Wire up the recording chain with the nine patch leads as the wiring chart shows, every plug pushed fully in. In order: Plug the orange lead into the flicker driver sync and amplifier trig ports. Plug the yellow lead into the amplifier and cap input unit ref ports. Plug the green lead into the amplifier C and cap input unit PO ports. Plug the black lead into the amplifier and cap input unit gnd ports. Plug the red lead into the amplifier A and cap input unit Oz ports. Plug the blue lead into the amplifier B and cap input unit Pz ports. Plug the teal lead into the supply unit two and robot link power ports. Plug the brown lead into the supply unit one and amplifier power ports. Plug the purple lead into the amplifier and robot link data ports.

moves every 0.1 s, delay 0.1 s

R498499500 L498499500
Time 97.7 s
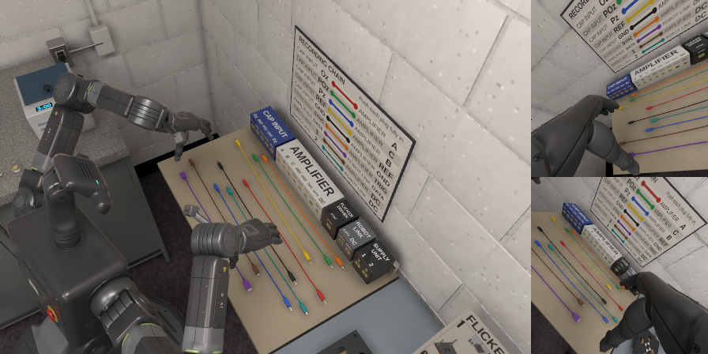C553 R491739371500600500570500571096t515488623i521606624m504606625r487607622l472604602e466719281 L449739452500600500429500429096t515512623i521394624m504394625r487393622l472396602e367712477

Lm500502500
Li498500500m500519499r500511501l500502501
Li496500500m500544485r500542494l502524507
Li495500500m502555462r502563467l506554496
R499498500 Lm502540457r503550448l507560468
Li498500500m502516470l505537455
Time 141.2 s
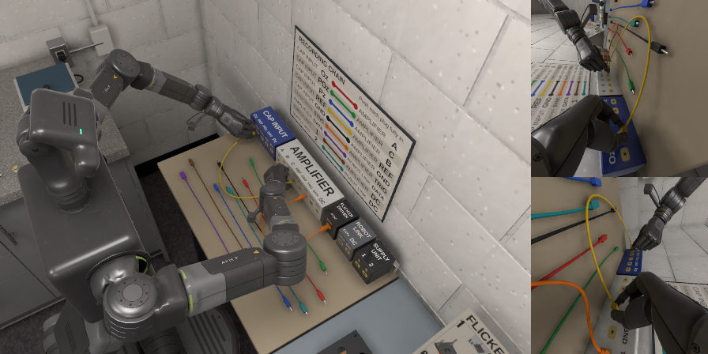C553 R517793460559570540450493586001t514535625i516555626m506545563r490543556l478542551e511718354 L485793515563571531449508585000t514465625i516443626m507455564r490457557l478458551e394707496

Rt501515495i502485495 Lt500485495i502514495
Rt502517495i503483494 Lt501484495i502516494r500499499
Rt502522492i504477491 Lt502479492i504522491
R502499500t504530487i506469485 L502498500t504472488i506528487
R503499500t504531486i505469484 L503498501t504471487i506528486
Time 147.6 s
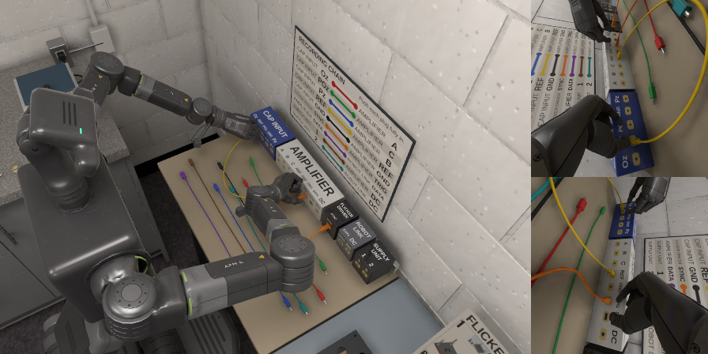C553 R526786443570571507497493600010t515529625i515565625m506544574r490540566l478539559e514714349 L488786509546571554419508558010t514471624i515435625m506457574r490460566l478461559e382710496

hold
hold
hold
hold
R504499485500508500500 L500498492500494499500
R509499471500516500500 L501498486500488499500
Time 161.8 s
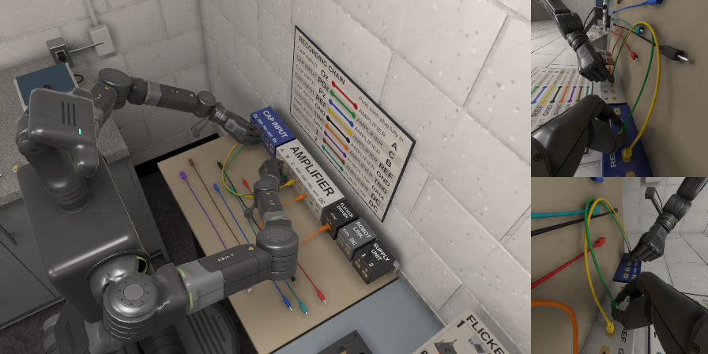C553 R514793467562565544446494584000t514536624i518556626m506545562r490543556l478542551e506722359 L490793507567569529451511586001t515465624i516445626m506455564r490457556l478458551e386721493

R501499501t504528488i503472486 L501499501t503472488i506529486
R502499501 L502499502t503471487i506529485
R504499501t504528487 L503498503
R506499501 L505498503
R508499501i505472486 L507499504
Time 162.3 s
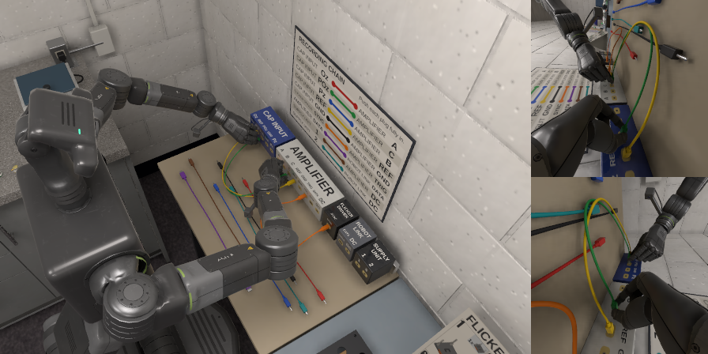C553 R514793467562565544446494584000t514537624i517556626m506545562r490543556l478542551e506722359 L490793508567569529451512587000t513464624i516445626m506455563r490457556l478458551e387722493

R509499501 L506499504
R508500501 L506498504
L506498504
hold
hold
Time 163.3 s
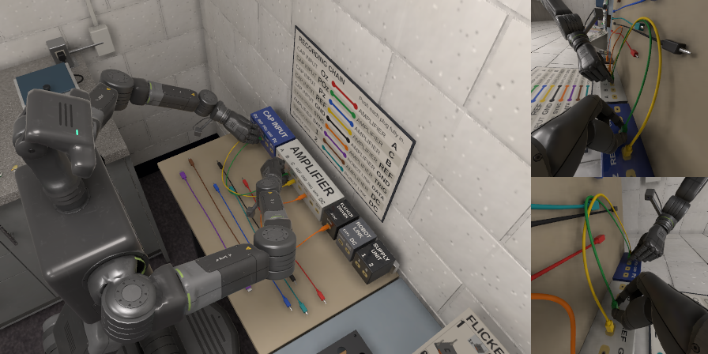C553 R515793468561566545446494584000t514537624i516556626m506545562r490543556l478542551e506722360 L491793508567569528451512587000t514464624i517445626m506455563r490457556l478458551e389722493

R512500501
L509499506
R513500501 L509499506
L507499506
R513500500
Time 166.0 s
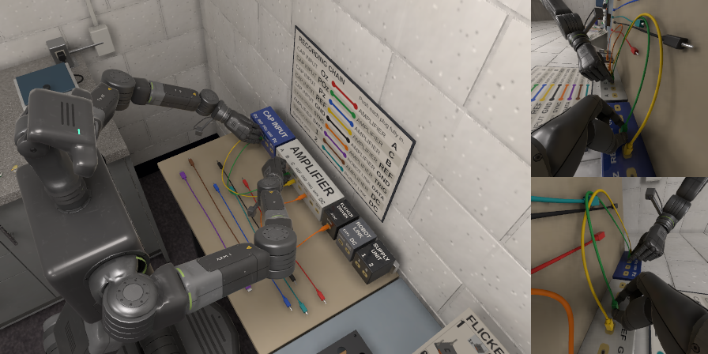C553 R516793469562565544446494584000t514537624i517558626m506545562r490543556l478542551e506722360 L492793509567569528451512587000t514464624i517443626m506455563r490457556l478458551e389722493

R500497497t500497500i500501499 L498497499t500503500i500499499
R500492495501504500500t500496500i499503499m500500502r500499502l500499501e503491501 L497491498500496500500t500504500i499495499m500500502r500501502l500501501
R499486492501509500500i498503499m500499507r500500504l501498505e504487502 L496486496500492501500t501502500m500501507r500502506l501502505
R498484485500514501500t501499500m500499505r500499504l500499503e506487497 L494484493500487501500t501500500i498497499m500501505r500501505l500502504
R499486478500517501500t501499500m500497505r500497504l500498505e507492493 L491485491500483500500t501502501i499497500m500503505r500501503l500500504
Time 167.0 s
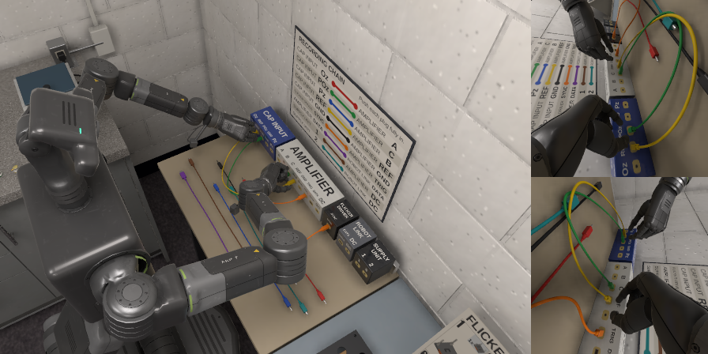C553 R517786454572566521478493597006t515531624i515564625m507542571r490540565l479539559e511718354 L487786506553570549425511566009t515471624i515435625m506458572r490459563l479461558e377714495

R500500456500520500500e504508486 L484499486500481501500r500500502
R501500454500521501500m500501501e503508486 L482499486500480501500m500499501
R501499453500521501500m500501501e503509485 L482499486501480501500r500501501
R501499453500521501500m500501501e502509485 L483498486501480500500
R501500453500521501500e502509485 L483499486500481500500
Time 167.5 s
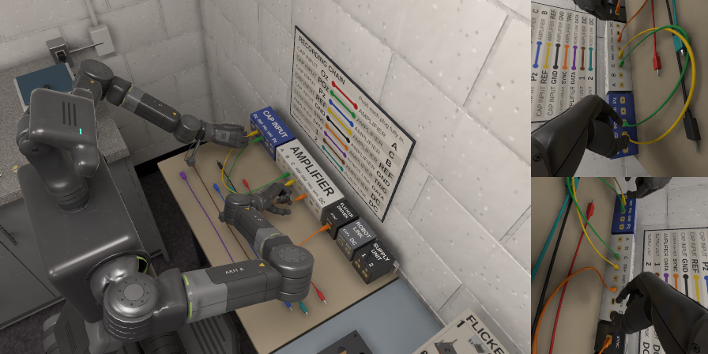C553 R517786430573568493517492598007t515531624i515563625m507543573r490540566l479539559e513721346 L477786499531570564406510534010t515471624i515436625m507457574r490459566l479461560e374715494

R501499453500521501500e501509485 L483498487500480501500
R501500454500520501500e501510485 L483499487500480501500
R502500455500521500500e501509485 L484499487501480501500
R502500458500521500500 L485500488501481501500
R502502461500521501500 L487501489500481501500
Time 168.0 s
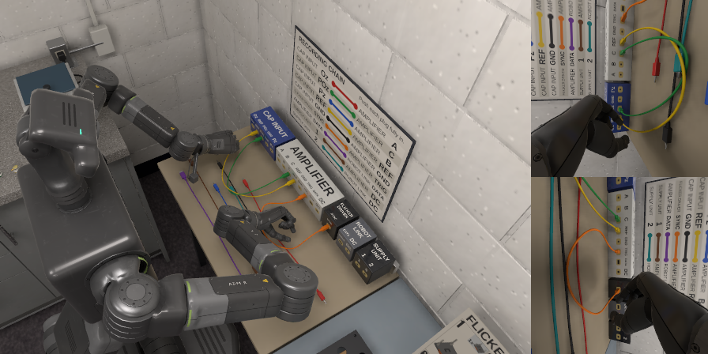C553 R518786406565569469550492586007t515531624i515563625m507544574r490540566l479539559e514726337 L467787493507571570400509500010t515471624i515436625m507456574r490460566l479461560e377720493

R502506463500520501500 L487505490500481501500
R502511467500520501500 L489509491500480501500
R502515471500520501500 L490514492501480501500e524519492
R502517479500519501500 L494516494501482501500
R502517487500517501500 L497516496501484501500
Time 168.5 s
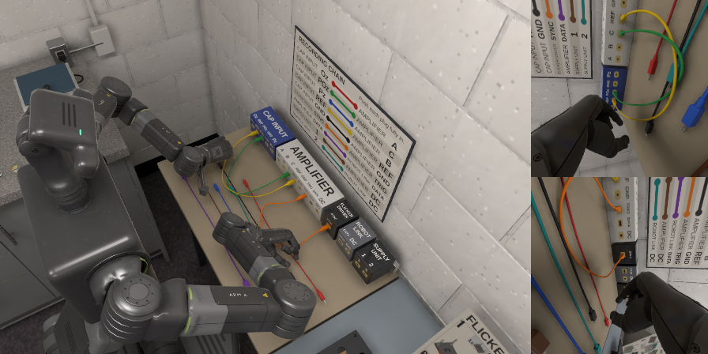C553 R518790387549570449577493564007t515531624i515563625m507544574r490540566l479539559e513733331 L460790489482571568406508467010t515471624i515436625m507456574r490460566l479461560e386728491

R501513493500512500500e494509506 L498512497500489501500
R500507496500507500500 L499507498500494500500
L499502499500497500500
R499500499
hold
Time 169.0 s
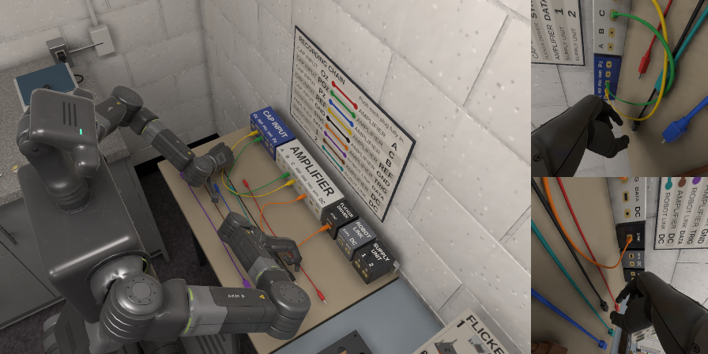C553 R519796384538571441587493548007t515531624i515563625m507544574r490540566l479539559e510737332 L459796488470571564413507451010t515471624i515436625m507456574r490460566l479461560e392734488

hold
R499508499500499500500 L499505501
R498516499500498500500 L497511503500500501500
R498517499 L497514502
R499511499 L499512499
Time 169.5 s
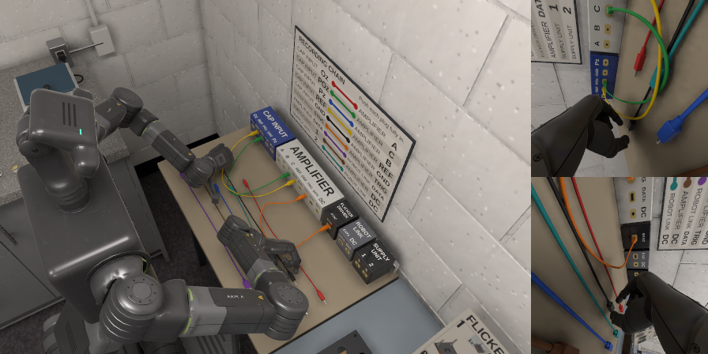C553 R518800383539571441587493550007t515531624i515563625m507544574r490540566l479539559e509738332 L458799489469570564413507451010t515471624i515436625m507456574r490460566l479461560e392735487

L502508494
R499502499 L505504490
Rt502499501 L506501488
R500501498t503499501 L506499489t504500501
R500501498 L504500493
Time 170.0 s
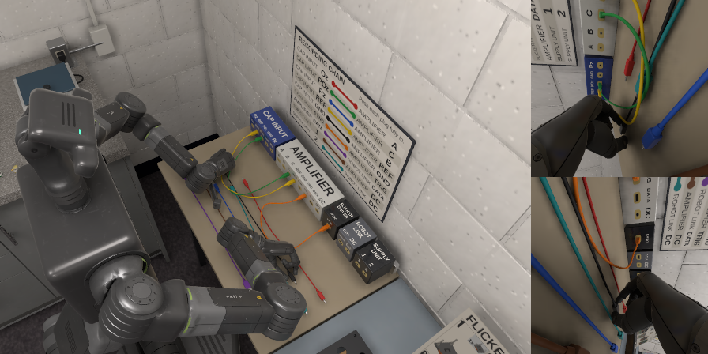C553 R518802384539571441587493550007t513532624i515563625m507544574r490540566l479539559e508740333 L459802486469570564413507451009t512470624i515436625m507456574r490460566l479461560e394738485

R500502498t504499501 Lt505501501
Rt505498501 L500501499t506500501
Lt507500500
Rt504502500i500498500 Lt505496500i500503500
Rt503505500i501496500 Lt504494500i501505500
Ri501495500 Li501505500
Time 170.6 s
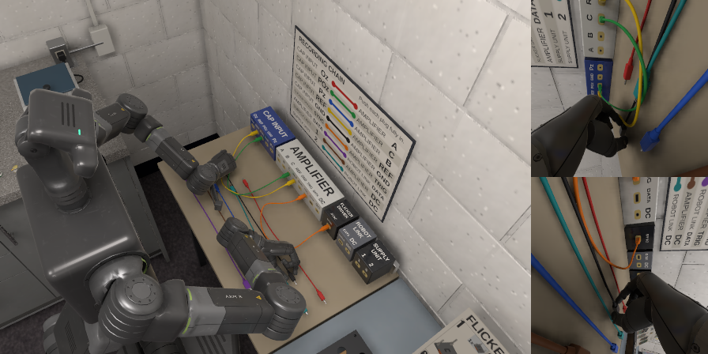C553 R518802384539571441587493550006t512532624i515562625m507544574r490540566l479539559e508740333 L460802485469570564413506451009t512470624i515436626m507456574r490460566l479461560e395739485

R501502498t503505500i501495500 Lt504493500i501506500
Rt502505500i500494500 Lt503493500i501507500
Rt502505500i500494500 Lt503493500i501508500
Rt503504499i501495499 Lt502493500i501509499
Rt503510496i502489495m500500498r500500498l500500498 Lt503494499i502509498
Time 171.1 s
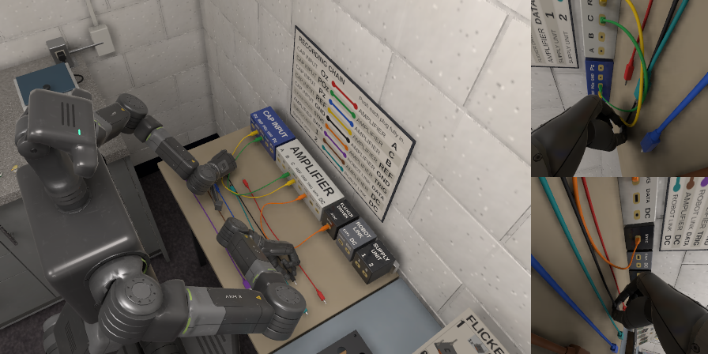C553 R518802384540571441586493550000t513536625i516558627m507544574r490540566l479539559e508740333 L461802485469570564413507451000t512464625i515441627m507456574r490460566l479461560e395739485

Rt504517494i503483493m500500497r500500497 Lt504486496i503517495m500500498r500500499l500500499
Rt503517493i503482492m500500497r500500497l501500497 Lt504480493i504523492m500500497r500500497l501500497
Rt503516494m500500497r500500497 Lt504478492i504525491m500500497
Rm500500497r500500497l501501497 Lm500500497r500500497l501499497
Rm500500497r500500497 Lm500500497r500500497l501499497
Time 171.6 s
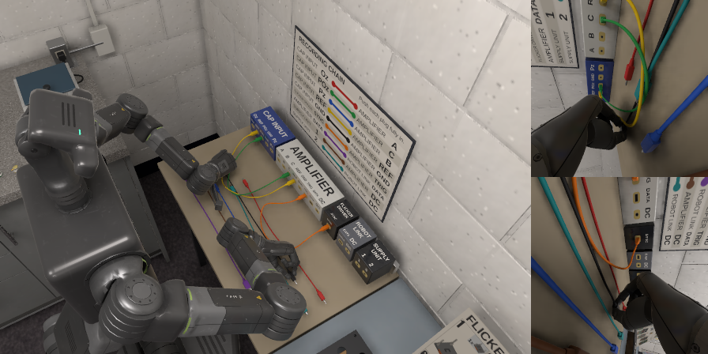C553 R518802384540571442586492550000t513538624i516558626m507544570r490540562l479539556e508740333 L461802485470570564413507451000t512462625i517442627m507456571r491460563l479461557e395739485

Rm500500497r500500497l500500498 Lm500500497
Rm500500497r500501497l500500498 Lm500500497r500500497l500500498
hold
Rm500500497r500501498l500501498 L499502497t505481493i502522492l500500499
L499500497t504491496i501512495m500500503r500500502l500500502
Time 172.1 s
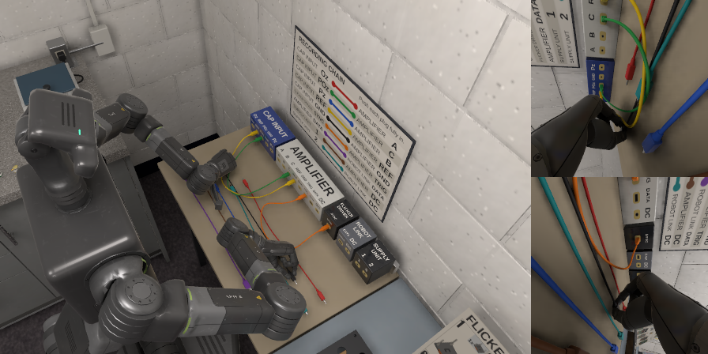C553 R518802384540571441586492550000t513538624i516558626m507544566r490541558l479540553e508740333 L461802485470570565413508451000t512462625i518443627m507456567r491460559l479460554e395738485

L499499498t503502499i499500498m500500506r500500504l500500503
Rm500501498r499501499l500501499 L499498499t503506499i498493499m500500506r500501504l500501503
L500498499i499496498m500500505r499500502l500500502
Lt502504500i499496499m500500502r499500502l500500502
Rr500502499 Lt501502501i500499500
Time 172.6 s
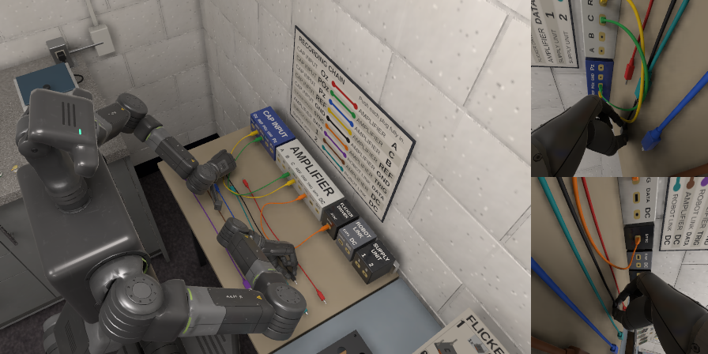C553 R518802384540571441586492550000t513538624i516558625m507545563r490542556l478541551e508740333 L460802485469570564413507451004t515467624i515438626m507456573r490461563l479461557e395738485

L500501499i500500501r500500502l500500502
L500503499t500495500i500504500r500499502
Lt500494500i500505500
Lt502493500i501506500
Lt503494500i501505500
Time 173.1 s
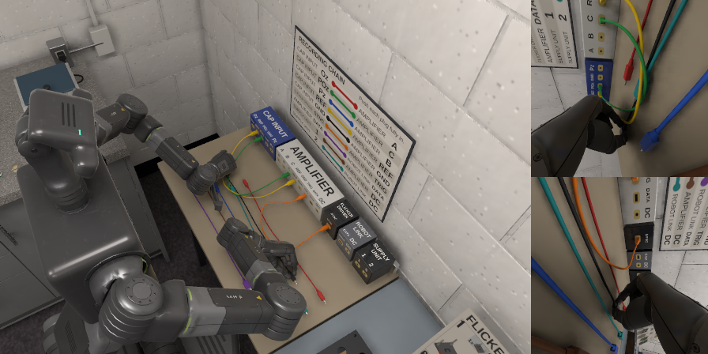C553 R518802384540571442586492550000t513538624i516558625m507545562r490543555l478542551e508740333 L461802484469570564413507451002t512466625i516441626m507456574r490460566l478461559e395739485

Lt502497499i500503499
Lt503489497i502510497m500500499r500500499
Lt504482494i503517494m500500497r500500497l501500497
Lt504479492i504520492
Lt504480493m500500497r500500497
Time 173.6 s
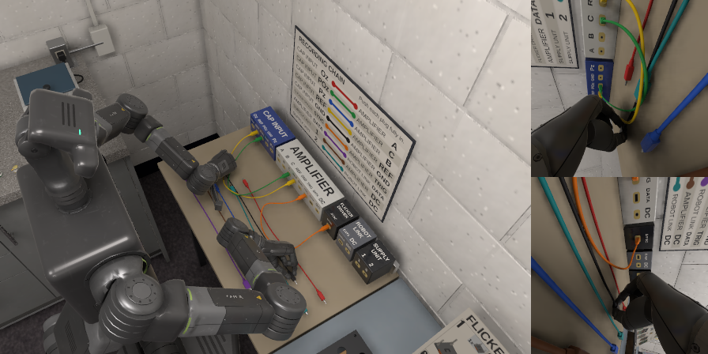C553 R518802384540571441586492550000t513538624i516558625m507545562r490543555l478542551e508740333 L461802485469570564413507451000t513463625i516442626m507456572r490460564l479461558e395739485

Lm500500497r500500497l501499498
Lm500500497l501499498
Lm500500497r500500497l500500498
Lm500500497l500500498
Lm500500497r500499497l500500498
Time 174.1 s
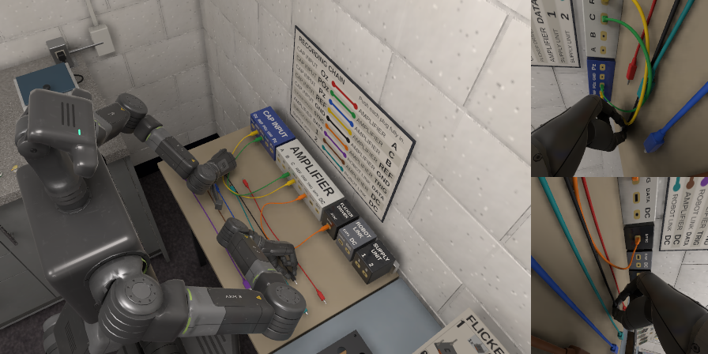C553 R518802384540571441586492550000t513538624i516558626m507545562r490543555l478542551e508740333 L461801485470570565413508451000t512462624i520443626m507456568r490460560l479460554e395738485

hold
Lm500500497r500499498l500499498
hold
hold
Lm500499499r500499499l500499499
R499500498 L499503497
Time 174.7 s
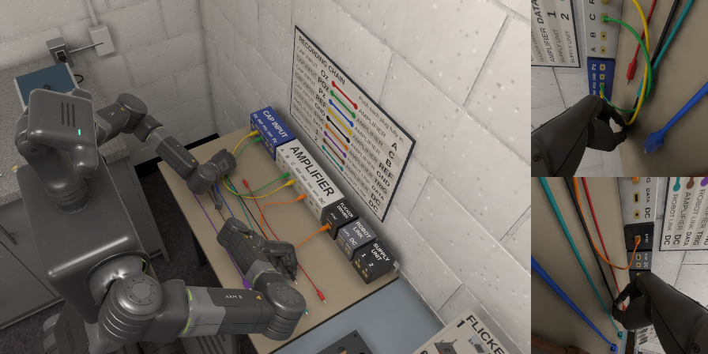C553 R518802384540571441586492550000t513538624i516558626m507545562r490543555l478542551e508740333 L461801485470570565413508451000t512462624i520443626m507456563r490459557l478459551e395738485

R499497498 L498499497
R497493501 L496495499r499499499
R494490505t502510497i503486496 L491492503
R491490508t501506498i501491497 L488491506t504487496i497514495e490490507
R490493509m500500501r500500501 L486493505t504491498i496510497r500499500e490490507
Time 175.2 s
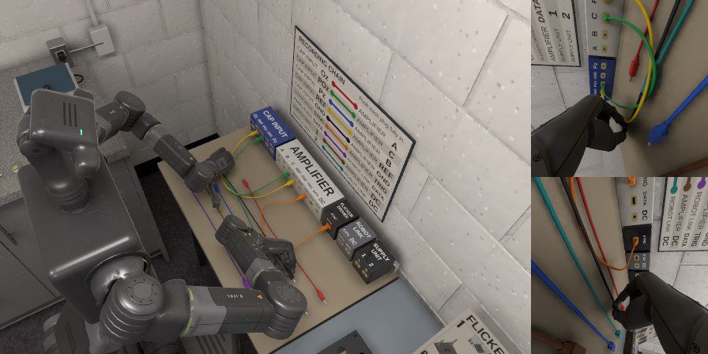C553 R516800385539571441586493550000t513537624i516558626m507545562r490543555l478542551e508740333 L459799486469570564413507451000t512461624i521443626m507455563r490457556l478458551e393737486

R492495507i501491497 L489495504
R496497503t502508498 Lt504490497m500500501
Ll501500501
R500500499
L499499499
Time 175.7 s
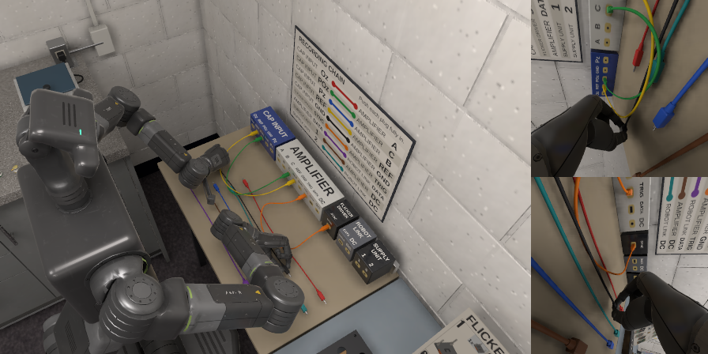C553 R514798388539571441586493550000t513536624i516557626m507545563r490543556l478542551e507740337 L455798487469571564413507451000t513463625i516442627m507455563r490457556l478458551e390734488

L499499499
R499498499e502496502 L499498499
R496487498500497500500e510480506 L496488497500503500500
R492473495501493500500e519459511 L492474495500507500500
R486466491500488500500t501510497l500500501e521451509 L486466492500512500500
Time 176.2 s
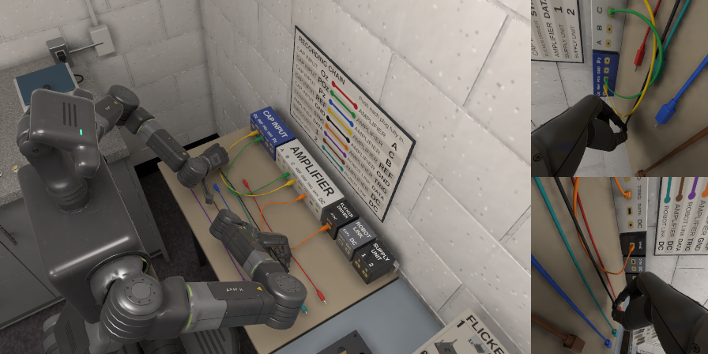C553 R513795388541571443585493552000t513536624i516557626m507545563r490543556l478542551e508737338 L454795487471571565412506453000t513463625i516442627m507455563r490457556l478458551e389733488

R481467486500484500500t501511497i501489497e517455504 L480466488500516500500
R477470486500482500500t502513496i502488496e512465501 L478470487501519500500t502487496i502513495
R477472489500481500500t502514495i502485494r500500499l501500499e509473499 L480472488500519500500t503486496i503515495
R480476498499481500500t503516495i503484494e505480502 L486477491500519500500t503484495i503516494m500500499
R484480508499481500500t503518494i503483493e503481506 L493481494500519500500t503482494i503518494
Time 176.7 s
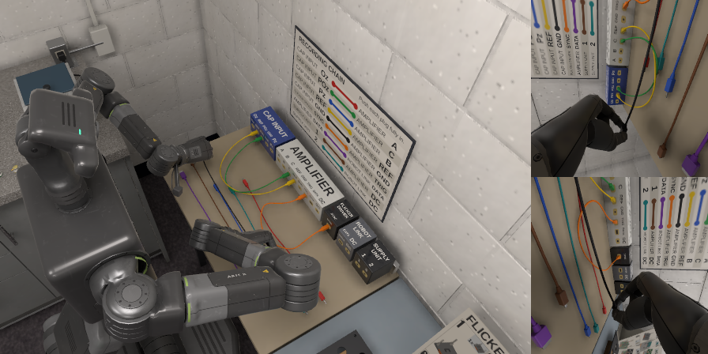C553 R504780383556571458566492575000t513536624i516557626m507545563r490543556l478541551e516717340 L446780482491570570402507481000t513463625i516442626m507455563r490457556l478458551e373721493

R488487517499481500500t503516495i503485494m500500499e501482510 L501488497500519500500t503480493i503519493
R492493524500481501500t503510497i502490496 L508494500500519500500i503520492l500500499
R497498530500480501500t502508498i501492497 L514498503499520500500
R502499535500480500500t502509497m499500500 L519499505499520500500t505481493
R506500540500480500500t502511497i501489497e500482507 L525498509500520499500t507481493
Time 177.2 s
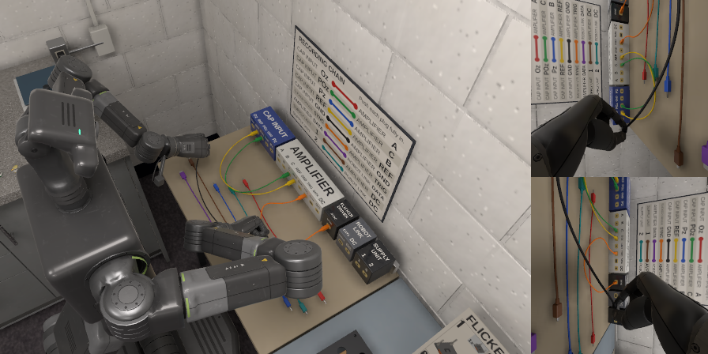C553 R499775395567571478537493592000t513536624i516557625m507545562r490543556l478541551e517709343 L449776482515570569401506515000t511462625i520444626m507455563r490457556l478458551e360710492

R510499544501481500500t502513496i502488496e500482506 L530498511500519499500
R514499546501481501500t503514495i503486494e500482504 L534500514500519500500t509481493
R518499549501480501500t503516495i503484494e501483501 L537500515499520500500
R520500549501480501500t504517494i503483493e501491499 L539500516499520500500
R521501549501480500500e501501497 L539500516499520500500
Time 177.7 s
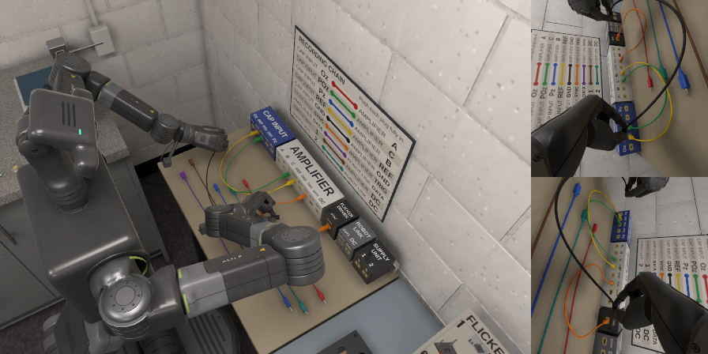C553 R506775419571570501505493600000t513537624i517557626m506545563r490543556l478541551e517700346 L466776488537571560412507547000t512462625i520443627m507455563r490457556l478458551e360707493

R521507547501480501500e500507499 L539506516500520500500t509480493
R521513544501480501500e499513500 L537512516500519499500
R519520539501480501500e498523500 L533519515500519499500t510480492i499520491
R518525535501480500500e497533497 L529523514500520499500t510482493i499518492
R514528525501481500500e496534497 L522526510500519500500t508486495i500514495
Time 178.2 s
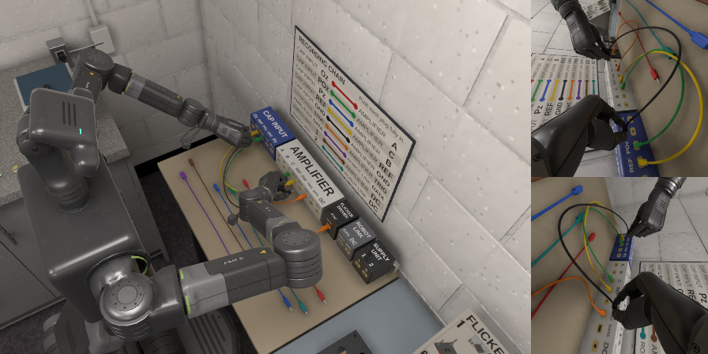C553 R515782443566571525471494596000t513537624i518557626m506545563r490543556l478541551e517704347 L485782496556570544433507574000t515463625i516443626m507455563r490457556l478458551e376707496

R509528516501483500500 L514526506500517500500t502489497i502510497
R505521507501487501500 L507520502500512500500t498489497l500500501
R502513502501492501500 L502512500500507500500t497489497m500500501
R501505500t505515495i500485494 L500504499
Rt505510497i500490496
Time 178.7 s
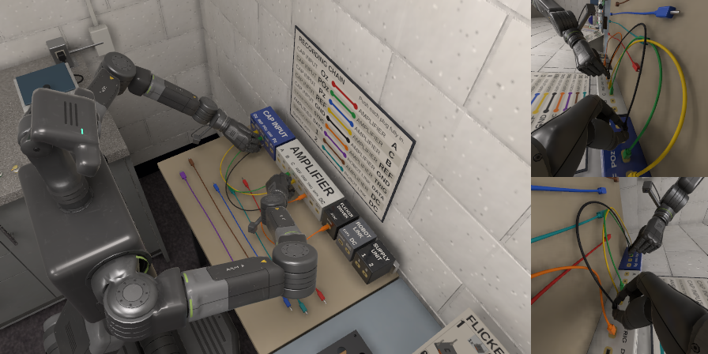C553 R519792450559571539451493587000t513537624i518557626m506545563r490543556l478541551e515716346 L491793499564570531450507587000t516463625i516442627m507455563r490457556l478458551e390710496

R500499499500500500500t505508498i500493498 L500499499
Rl500500501
Rt502508497m500500501r500500501
Rt501508497i501491497
hold
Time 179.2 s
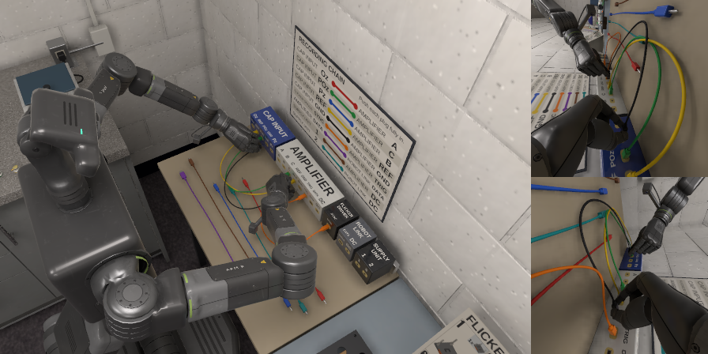C553 R519793450559571539451493587000t516537624i516558626m506545563r490543556l478541551e515716346 L491793499564570531450507587000t515463625i516442627m507455563r490457556l478458551e391710496

hold
R501500500501499498500 L501499500501503499500
R503501501502498497500 L503499501501506499500
R505501501502498497500t500508498 L505499502501505499500
R505499502 L506498502
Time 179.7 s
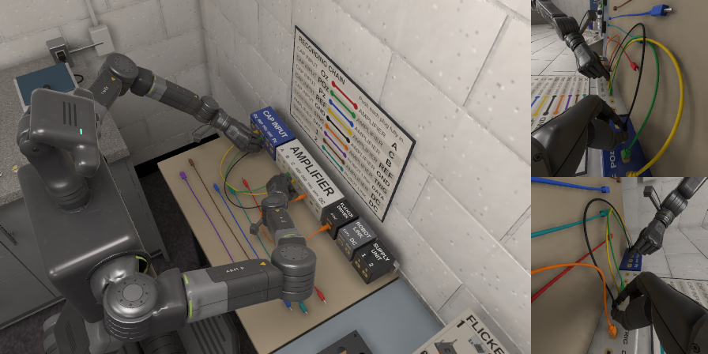C553 R519793451560569541449493586000t515536624i516558626m506545563r490543557l478541551e514718346 L492793499566570529454507588000t515463625i516442627m507455563r490457556l478458551e392711496

R505498502 L506498502
R504498502 L505498502
Lt499489496r500501500
R503499500t500510497i501490497 Lt499487496i501513496
Rt500512496i501489496r500500499 Lt500485495i502515495
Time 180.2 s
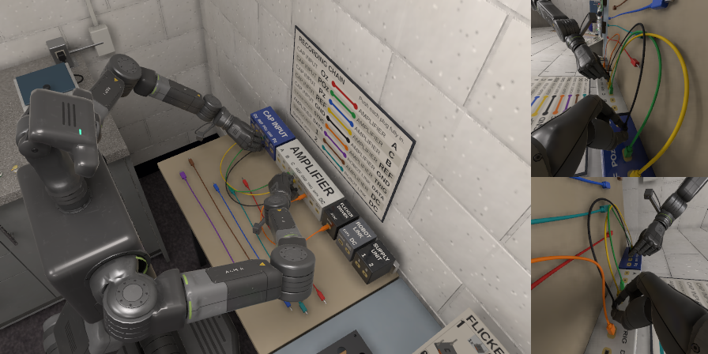C553 R521793452560568542448493585000t515536624i516557626m506545563r490543557l478541551e514719346 L494793500566569528456507589000t515463625i516442627m507455563r490457556l478458551e395711495

Rt501514495i502487495 Lt501484494i503517494r500499500
Rt501515495i503485495m500500499 Lt500482494i503519493m500500499
Rt502523491i504478490 L502498501t502475489i505526488
R503499500t502527488i504473487 Lt502470487i506531485
R504499500t502528487i504473486 L503498502t502470486
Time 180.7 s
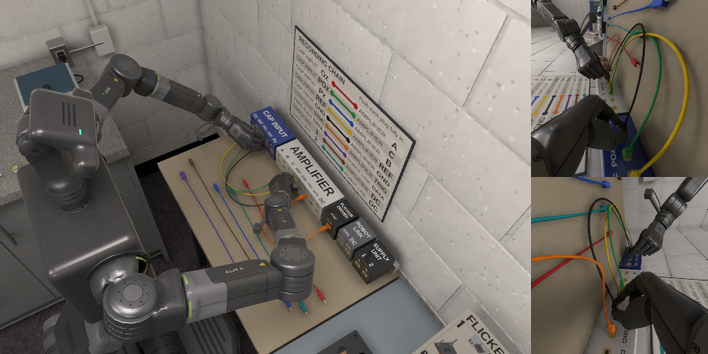C553 R521793452560568542448493585000t515537624i517557626m506545563r490543556l478541551e514719346 L494793500566569528456507589000t515462625i516443626m507455563r490457556l478458551e395711495

R505499500t503528488 L504499502
R507499501l500500499 L505499503r500500499
R509500501 L506499503
R508500501 L506498504
R508499500 L506498504
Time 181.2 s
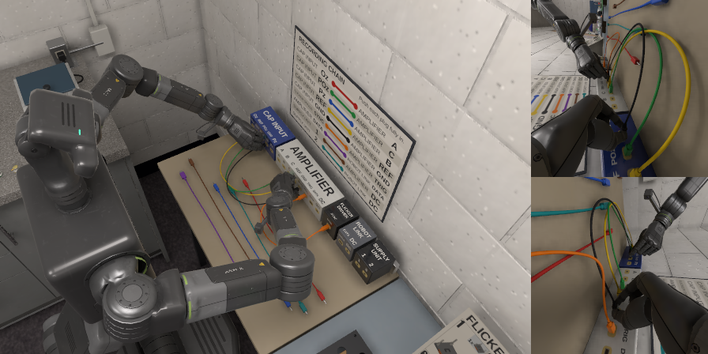C553 R522793452560568542448493585000t514537624i516556625m506545562r490543556l478541551e514719346 L495793501566570528456507589000t514462625i516443626m507455563r490457556l478458551e396711495

R508499501 L506498504
hold
R508500501
hold
hold
R508500501t504534483i506468482 L507499503t504464481i507537479
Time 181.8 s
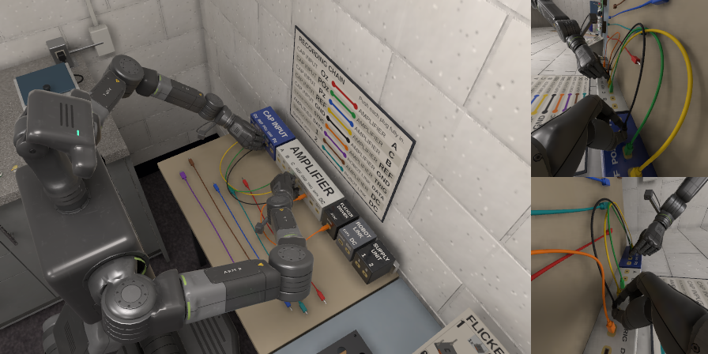C553 R522793453559568542448493585000t514537624i516556625m506545562r490543556l478541551e514719346 L495793501566570527456507589000t514462625i516442626m507455563r490457556l478458551e397711495

R509500502t505536481i507466480 Lt504463480i508538477l501500499
R510500502 L508499504i508539477
R511500502 L508499505t504463480
L509499505
R512500502 L509499506
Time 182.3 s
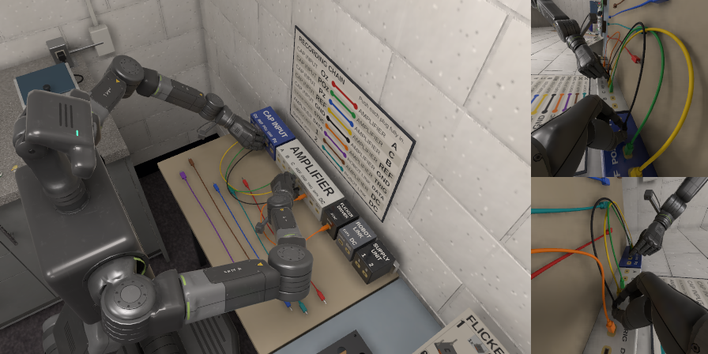C553 R523793453559568542448493585000t514538624i517556625m506545562r490543556l478541551e514719347 L495793501566570527456507589000t514461625i516443626m507455563r490457556l478458551e398712495

L509499506
R512500501 L507499505
hold
R510500500 L507499505
hold
hold
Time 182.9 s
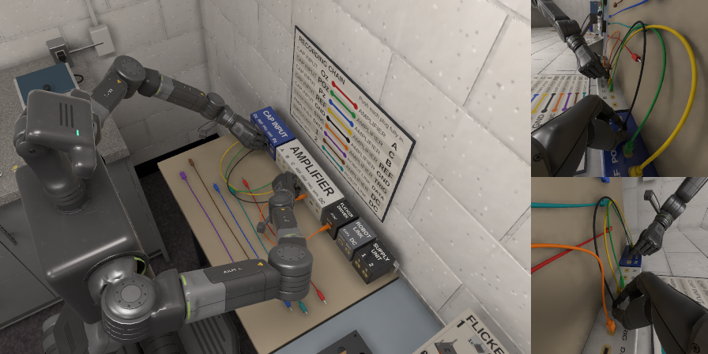C553 R524793453559568543448492585000t514538624i517557625m506545562r490543556l478541551e513720347 L496793502566570527456507590000t515461624i516442626m507455563r490457556l478458551e398712495

R506499500t503527487i505473486 L505499503t502472487i505531485
R503499499t501510497i501490497 L503499501t500490497i501511497
R501498499t500499500i500501500 L501499500t500501500i500499500
R500498499t500499500 L500499499t500501500i500499500
Rt500498500i500501500 Lt500502500i500499500
R500497498500501500500t500498500i500501500 L500497498i500499499
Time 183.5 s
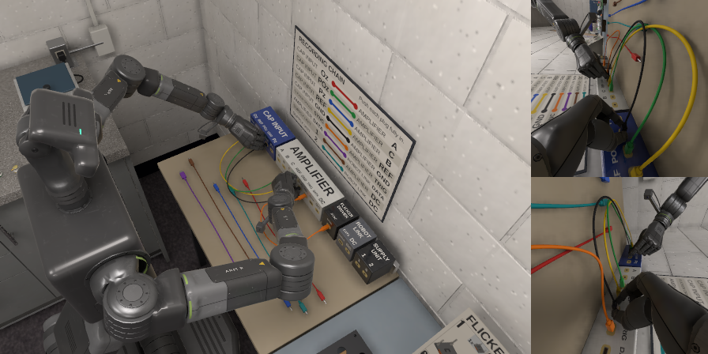C553 R524793453560568542448493585001t514536624i516559626m506545562r490543556l478541551e514719347 L496793502566569528456507589000t514463625i516440627m507455563r490457556l478458551e397712495

R500492496500504500500t500497500i500502500 L499492496500496500500t500505500i499496499m500500502r500501501l500501501
R500486492500508500500i500502499 L498486494500492500500t500505499r500501502l501503503
R501484485500513500500 L497484491500486500500i499499499m500501507r500502506l500501504
R502486477500517500500t500498500i499502499m500500501r500500501l500500501e505489494 L497485487500482500500t501502500m500501504r500501504l500501503
R503490471500520501500t501496500m500499505r500498504l501499503e505493490 L495490483500480500500t501503500i500499499m499501507r500503504l500501505
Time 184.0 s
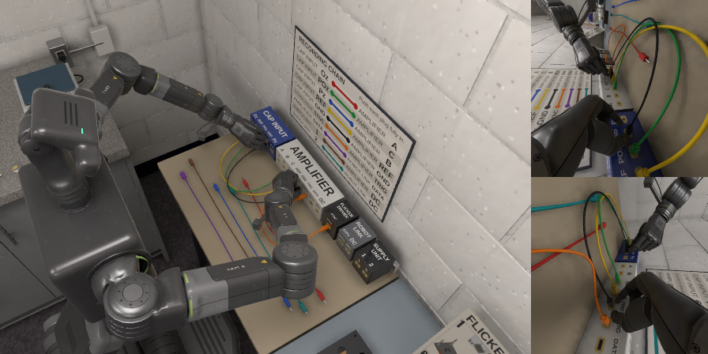C553 R524789450564568536457493590006t514533624i516562625m506545562r490543556l478541551e515715346 L496789501563569534446507584007t514468624i515436626m507456566r490458558l479460553e393709496

R505492467500520501500i499502500m500499504r500499503l501497504e505497487 L495492482500480500500i500498500m499500505r500501505
R506496464500520500500m500499507r500498506l500499504e504502484 L494496481500480500500m500500505l501500504
R506498463500519500500r500499504l500499503e503504485 L495497482500482500500m500500502r500499503
R503500475500512500500r500500504 L497498489500488500500m500500501
Rm500500502r500500502l501500502 L499498495
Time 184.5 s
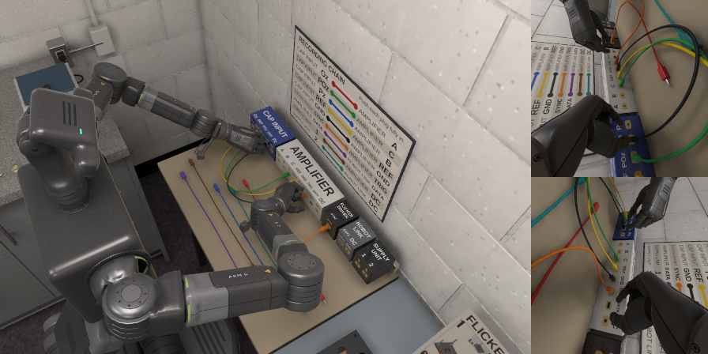C553 R527786433571569513490492599010t515529624i515565625m506543570r490541562l478539556e518714338 L493786493548570553421507561010t515471624i515435625m506457574r490460565l479461559e383719494

Rm500500502r500500502
Rm500500502r500500502l501500502
Rm500500502r500500502l500500502
Rm500500502
Rl500500501 Le504494502
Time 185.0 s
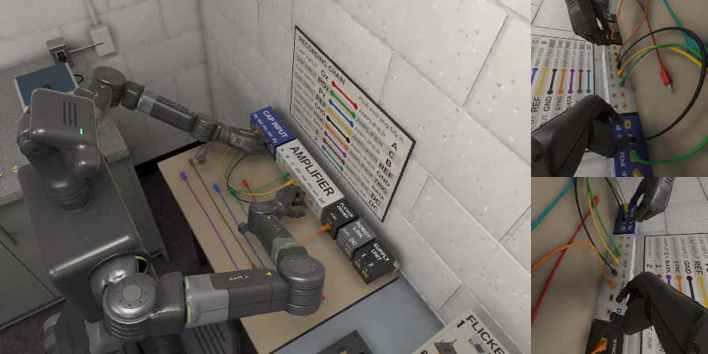C553 R527786431572569510494492600010t515529624i515565625m506543573r490541566l479539558e518715337 L493786492545570555419507558010t515471624i515435625m506457574r490460566l479461559e382720494

Le507487504
Le510484504
Le510483504
Le510482504
Le511484503
